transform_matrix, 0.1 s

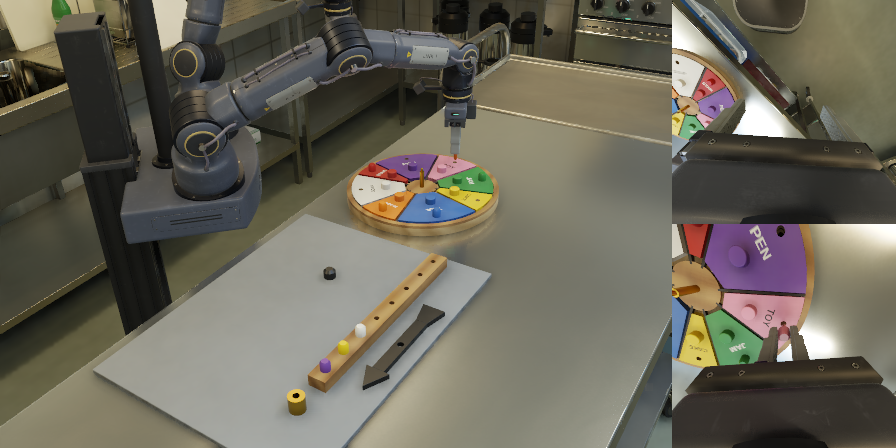R 643 -109 917, 0 0 -100, 37 93 0, 17. L 413 114 1078, 0 0 -100, 0 100 0, 110. Base. Camera 147 -1597 1666, 11 85 -52, 98 -17 -6
right matrix: -0.930 0.367 0.001 0.643 0.367 0.930 0.001 -0.109 0.000 0.001 -1.000 0.917; gripper: 0.017
left matrix: -1.000 0.000 -0.002 0.413 0.000 1.000 0.001 0.114 0.002 0.001 -1.000 1.078; gripper: 0.110
base: 0.000 0.000 0.000

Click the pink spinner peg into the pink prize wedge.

right matrix: -0.930 0.367 0.002 0.643 0.367 0.930 0.001 -0.109 -0.001 0.002 -1.000 0.917; gripper: 0.000
left matrix: -1.000 0.000 0.000 0.413 0.000 1.000 0.002 0.114 0.000 0.002 -1.000 1.078
